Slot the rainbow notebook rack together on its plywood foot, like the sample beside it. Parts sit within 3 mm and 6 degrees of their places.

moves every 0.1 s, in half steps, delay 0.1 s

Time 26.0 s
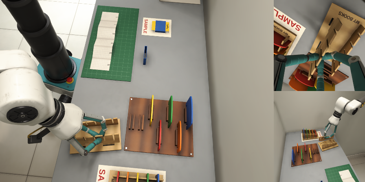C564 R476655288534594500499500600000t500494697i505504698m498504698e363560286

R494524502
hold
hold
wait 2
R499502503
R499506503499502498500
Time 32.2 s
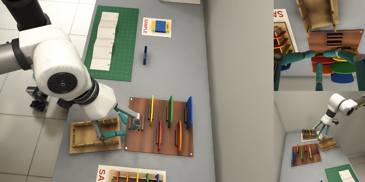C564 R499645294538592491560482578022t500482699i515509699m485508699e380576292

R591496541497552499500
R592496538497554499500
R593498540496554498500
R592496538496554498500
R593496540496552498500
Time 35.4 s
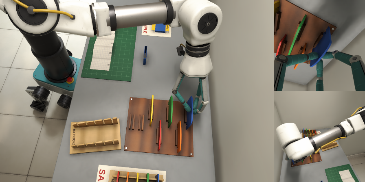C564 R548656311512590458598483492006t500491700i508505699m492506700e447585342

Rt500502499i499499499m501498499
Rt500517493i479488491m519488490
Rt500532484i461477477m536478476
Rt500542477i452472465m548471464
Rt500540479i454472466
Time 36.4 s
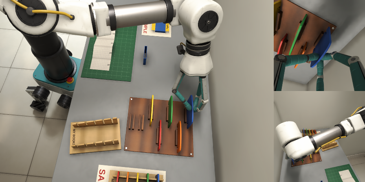C564 R548653311512590458598483492000t500494697i503504698m497504698e447585341

R441412486500494500500
R419416481500492500500
R397434476501490502500
R380458473501490502500
R370478468499490503500
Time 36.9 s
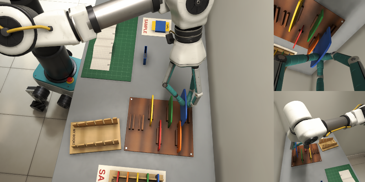C564 R537638309515590459598482496000t500494697i503504698m497504698e436588328

R363488465499490503500e377526427
R361494466499490503500e372518428
R360496467501490502500
R360500467502490503500
R362504468501490502500
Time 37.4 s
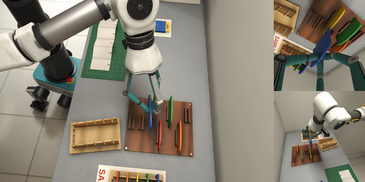C564 R510636302517590461598483503000t500494697i503504698m497504698e411594313

R376512471499492503500
R397518476499492503500
R432516487
hold
hold
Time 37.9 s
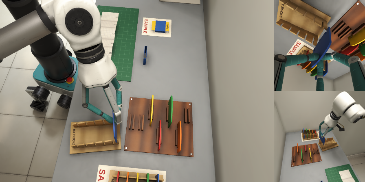C564 R487638296519591462598484509000t500494697i503504698m497504698e387593304

hold
R499498503
hold
R498500504
R498504504
R498512504498500501500
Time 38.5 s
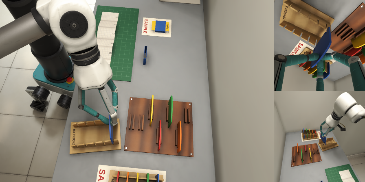C564 R486639295518591462598484509000t500494697i503504698m497504698e386592304

R498518504
R498522504
R497522502
R497522502
R497526502
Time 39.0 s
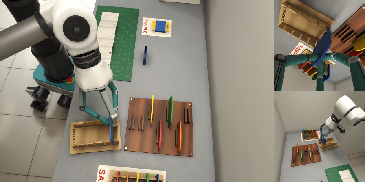C564 R485642296518591462598485510000t500494697i503504698m497504698e385593305

R499524503
R499518503500498500500
hold
hold
hold
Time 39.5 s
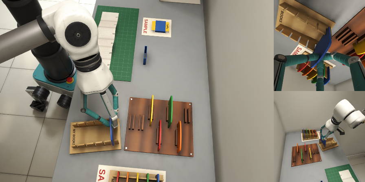C564 R485646296518591462598485510000t500494697i503504698m497504698e384594306

R498506501
R499510498503500501500
R499516498
R498520501
R498524501
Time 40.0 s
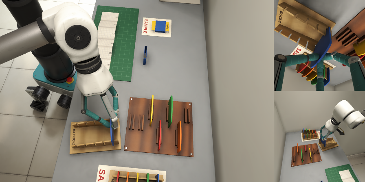C564 R486647295518591462598484510000t500494697i503504698m497504698e384594306

R498524504
R498524504
R498524504
R497524502
R498524501
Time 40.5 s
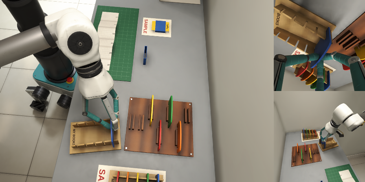C564 R486652295518591463598485510000t500494697i503504698m497504698e383595306

R498524501
R498522501
hold
R498512501
hold
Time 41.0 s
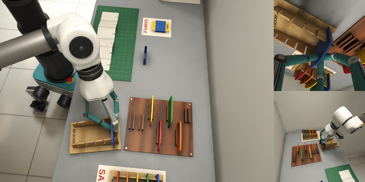C564 R485655296518591463598484510000t500494697i503504697m497504698e383596307

hold
R497514499502500499500
R497516499
R497520499
R497522499
hold
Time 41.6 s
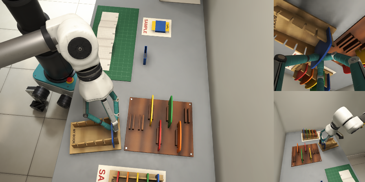C564 R485655296519591463598483510000t500495696i503505697m497505698e382596307

Ri455471467
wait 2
R498508501t500519492i475484487m526483486
R498506501t500499500i500500501m500500501
Ri501500500m499500500
R499504503t500498500i501500499m499500499
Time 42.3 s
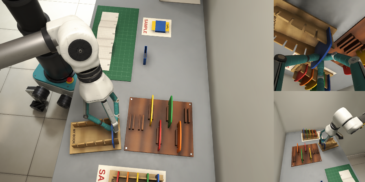C564 R485656295519591463598483510000t500495696i504506698m496506699e382596307

R499496503t500499500i501500499m499500499
R500490504
Rt500499500
Rm500499499
hold
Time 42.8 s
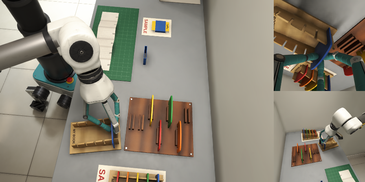C564 R486657295519591463598484510006t500491696i506507698m494507699e382596307

hold
R502472503
R505448504502502499500t500498500i503501500m497501500
R523432509504504500500t500494502i506502501m492503501
R542436518506506498500t500491502i507502501m492502501
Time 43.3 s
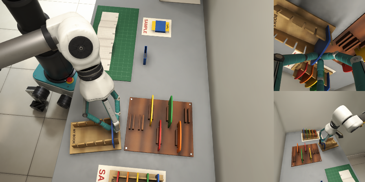C564 R486652295519591464598483510008t500489697i507507698m493507698e383596307

R572454530507508500500t500493502i505501501
R596474538509510499500t500498501i503501500
R614486543509510499500i502500500
R620494546509510499500
R623496547509510499500
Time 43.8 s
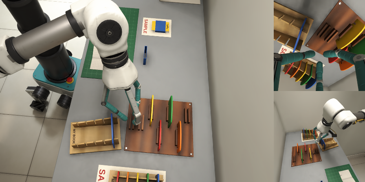C564 R502646301517593468598483503021t500483699i514509699m486509699e399597311

R621496548509510499500
R619498547511510498500
R612504544511510498500
R590518537509510499500
R565528527
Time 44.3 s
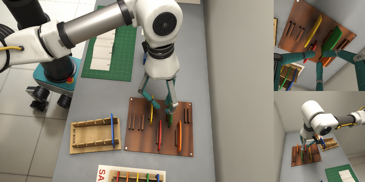C564 R526646310515595473598483494021t500483699i514508699m486509699e423595323

R537526517503504498500
hold
hold
hold
hold
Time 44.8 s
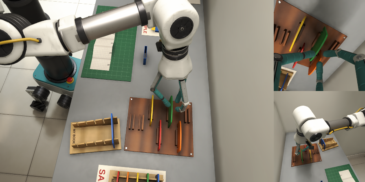C564 R533650313515596475598483491021t500483699i514508699m486509699e431593328

R498512501e500496496
R498526501
R496538500
R496538500t500502500i499499500m502498500
R497528502t500504500i497498500m504497500
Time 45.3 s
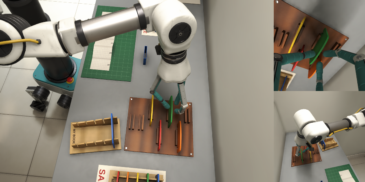C564 R533655313515596475598482491021t500483699i514508699m486509699e431593328

R498514504
Rt500504500i497498500m504498500
Rt500504500i497498500m504498500
Rt500504500i497498500m504498500
Rt500504500i497498500m504498500
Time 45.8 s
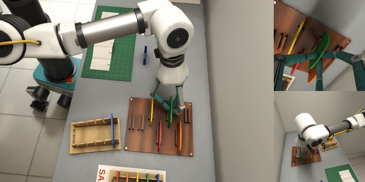C564 R532658313515596475598482491009t500489699i510506699m492505699e430594329

Rt500499500i497498500m504497500
R498498501i500501500m504497500
Rt500502499i499500499m501498499
Rt500518494i481489491m519488490
Rt500533485i463478478m536478476
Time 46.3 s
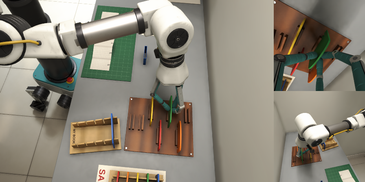C564 R532658313515596475598482491004t500489699i508505699m496504700e430594329

Rt500542477i453472467m547471464
Rt500540479
Ri455473468m546471465
R499486503t500537480
R498468504
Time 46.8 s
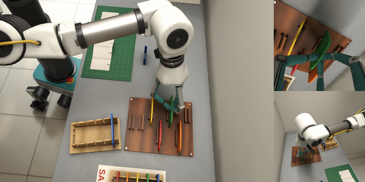C564 R532658313515596475598482491000t500494697i504504697m498504698e430594329

R494444502
R484426498500498500500
R470412493500496500500
R452404485498492501500
R431412478499490503500
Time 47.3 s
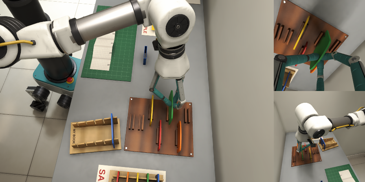C564 R530646312516596475598482493000t500494697i504504697m498504698e429593326

R413430473499490503500
R396454468501490502500
R382476465501490502500
R375488462501490502500e382506439
R371494459499488503500
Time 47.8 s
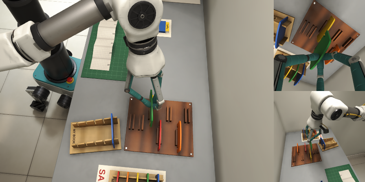C564 R512635306517596477598483500000t500494697i504504697m498504698e415594316

R371496459499488503500
R371496459499488503500
R379500464499490503500
R394504469499492503500
R421506477501494502500
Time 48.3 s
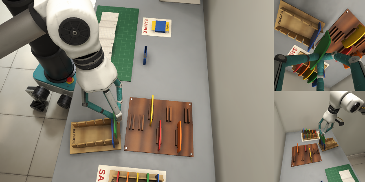C564 R486635297518596478598483508000t500494697i504504697m498504698e389593305

R454504487
hold
R494500502
R498498504498500501500
hold
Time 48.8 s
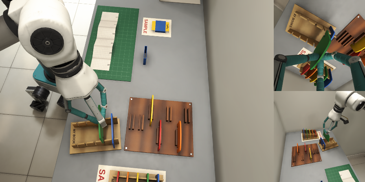C564 R479636295518596479598484509000t500494697i504504697m498504698e378590302

hold
R499510503
R499524503498502501500
R497536502
R497538502
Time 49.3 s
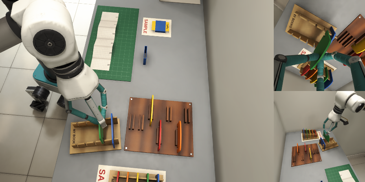C564 R479639295517596478598485509000t500494697i504504697m498504698e378591302

R498534501
R499530503
R499526503
R499524503
R498524504
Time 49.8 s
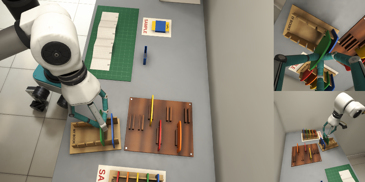C564 R479645294517596477598485509000t500494697i504504697m498504698e377592304

R498526504
R498522504
hold
hold
hold
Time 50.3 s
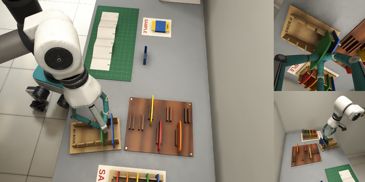C564 R479649295517596477598485509000t500495697i504505697m498505698e376593305

hold
R498506504497500499500
R496512505496500498500
R497518507
R498522504
R498524504
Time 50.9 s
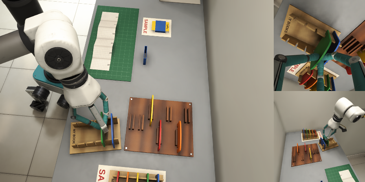C564 R478651295518595476598484509000t500495697i504505697m498505698e375594305

R498526501
R498526504
R498526504
R498526504
R497524502
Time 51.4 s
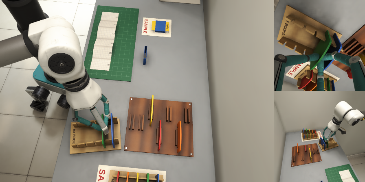C564 R479655295518595476598484509000t500495697i504505697m498505698e375595306

R498518501
hold
hold
Rt500536481
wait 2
R497508502500500500500
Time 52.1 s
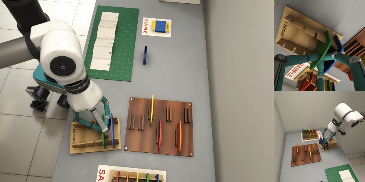C564 R478657295518595475598484509000t500495696i504505697m498505698e375596307

R497510502499500498500
R497512502
R497514502
hold
hold
hold
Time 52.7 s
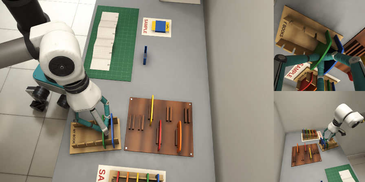C564 R478658295519595475598482509000t500495696i504505697m498505698e374596307

R498506501t500527487i465477478m536476476
R498504501t500509497i487492495m513491494
Rt500499500i500500501m499500500
Rt500499500i501500500m499500500
R499500503t500498500i501500499m499500499
R502494503t500499500i501500499m500500499
hold
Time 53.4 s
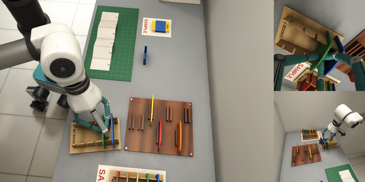C564 R478659295519595475598483509005t500492697i506507698m495507699e374596307

hold
Rt500500499
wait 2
R499496503
R499480503t500501500
R500454504500502500500
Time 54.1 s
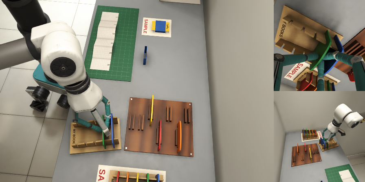C564 R479658295519595475598483509006t500491696i507507698m495507699e374596307

R514432510500504500500t500494501i505502500m493503500
R535426520500508500500t500490503i506502501m492502501
R562440534500510500500i507501502m492501501
R592462550502512499500t500497502
R613480560502512499500
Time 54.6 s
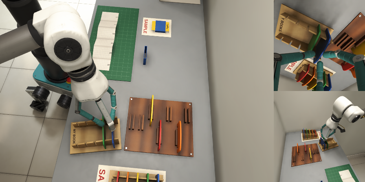C564 R485647298518595475598483505020t500482699i513508699m487509699e381596307

R624492567500514500500i501500500m499500500
R627498568500514500500
R623504565500514500500
R605516556502512499500
R578536543501510497500
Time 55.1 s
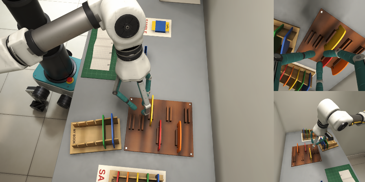C564 R509646310515595474598483495021t500483699i514508699m486509700e407599318

R547542529
R521530515499504498500
R507514507
hold
hold
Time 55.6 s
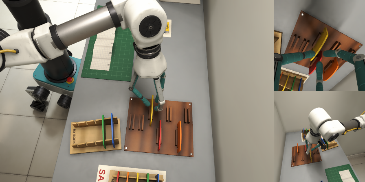C564 R517652314515595473598483491021t500483699i515508699m485509700e417600325

hold
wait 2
R498510501
R498524501
R497536502
R497538502t500502500i498499500m502498500
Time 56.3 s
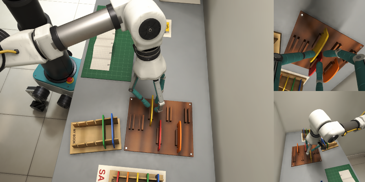C564 R517655314515595473598483491021t500483699i515508699m485509700e417600325

R497528502t500504500i496498500m504497500
R497516502t500504500
Rt500504500i496497500m504498500
Rt500504500i496497500m505498500
Rt500504500i496497500m504498500
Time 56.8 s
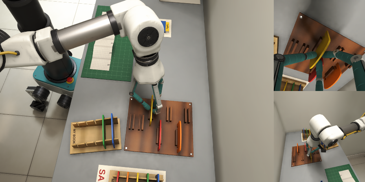C564 R517660314515595473598483491011t500488699i510506699m490506700e416601326

Rt500504500i496498500m504497500
Rt500499500i495498500m504497500
Rt500499500i500500499m505497500
Rt500509496i490494495m510494495
Rt500526489i471483483m529483483
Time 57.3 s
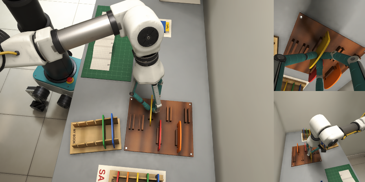C564 R517660314515595473598482491004t500488700i506504699m495503700e416601326

Rt500539480i455474469m544474468
Rt500541478i452472465m547472464
hold
Rt500538480i453472466
R499486503m546471465
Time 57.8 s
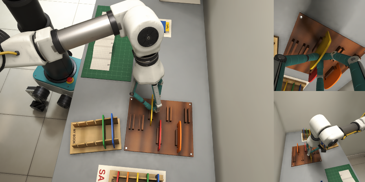C564 R517660314515595473598483491000t500494697i504503698m497504699e416601326

R499466503
R493440500500498500500
R483420496500496500500
R468408487500494500500
R451402479499492503500e471478452
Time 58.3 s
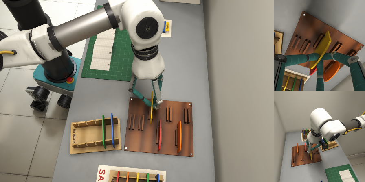C564 R516651314515595474598482493000t500493697i504503698m497504699e416600325

R429414472499490503500
R407434460500488504500
R389462453500488504500
R378480448500488504500
R373492447499488503500
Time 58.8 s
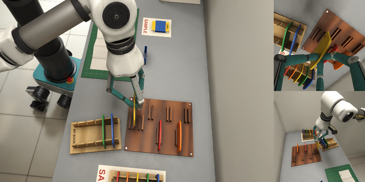C564 R500638306516596475599484500000t500493697i504503698m497504699e405597314

R371494445499488503500
R376500449499488503500
R392504455499490503500
R419506467499492503500
R453504483
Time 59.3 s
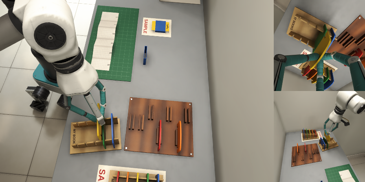C564 R476638296516596476599485508000t500493697i504503698m497504699e379593304

hold
hold
hold
hold
R498514504
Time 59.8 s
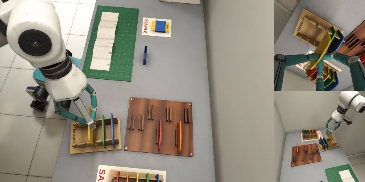C564 R472639294516596476599486509000t500493697i504503698m497504699e372591303

R498528504
R498544504
R498546501
R498542501
R499534503
